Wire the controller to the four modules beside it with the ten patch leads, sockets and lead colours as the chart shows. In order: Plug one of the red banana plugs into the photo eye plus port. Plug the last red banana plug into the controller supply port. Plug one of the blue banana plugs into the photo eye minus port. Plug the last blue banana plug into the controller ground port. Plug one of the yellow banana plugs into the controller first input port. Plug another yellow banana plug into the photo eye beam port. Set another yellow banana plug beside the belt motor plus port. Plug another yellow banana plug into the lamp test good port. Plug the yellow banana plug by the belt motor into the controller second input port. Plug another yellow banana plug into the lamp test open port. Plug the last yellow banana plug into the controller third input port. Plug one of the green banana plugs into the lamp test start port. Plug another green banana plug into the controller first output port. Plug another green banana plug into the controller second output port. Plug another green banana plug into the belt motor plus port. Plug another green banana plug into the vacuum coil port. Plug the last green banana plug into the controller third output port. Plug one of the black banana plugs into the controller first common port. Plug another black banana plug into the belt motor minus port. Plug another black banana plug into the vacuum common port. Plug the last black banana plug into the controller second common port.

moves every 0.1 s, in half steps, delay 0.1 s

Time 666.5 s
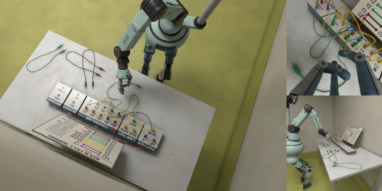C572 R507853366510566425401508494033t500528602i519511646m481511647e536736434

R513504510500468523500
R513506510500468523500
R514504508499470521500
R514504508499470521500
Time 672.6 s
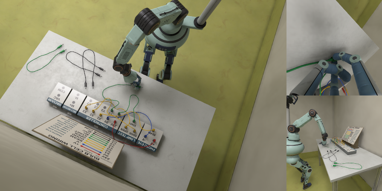C572 R529879385551582475573443462019t500528599i506501641m484509647e530750423

R500460500
R500452500t500500501i495501498m507498497
R499448499t500500502i495500498m507499498
R499452499i495499497m507500498
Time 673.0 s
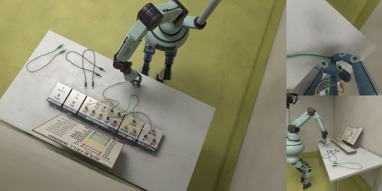C572 R529869385551583475573444462020t500528600i506503641m483506647e533744426

R500468500500500500500t500500502
Rt500500501
hold
hold
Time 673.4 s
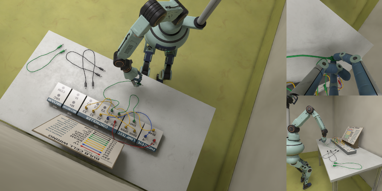C572 R529864385550583475573444462019t500528602i506503641m483507647e536740429

R500524500
R500546500
R500554500
R500548500
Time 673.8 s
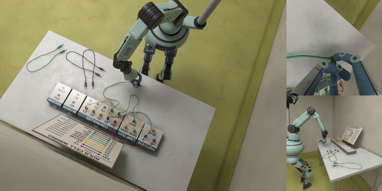C572 R529870385551583475573444462020t500528602i506503641m483507647e534743427

R500538500
R501528501
R500514500
R500504500
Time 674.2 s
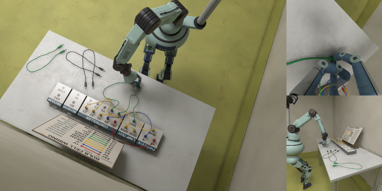C572 R529878385551582475573443462019t500528602i506503641m483507647e530749424

hold
hold
Rt500499497i508505502m496503500
Rt500500498i506504500m493504500
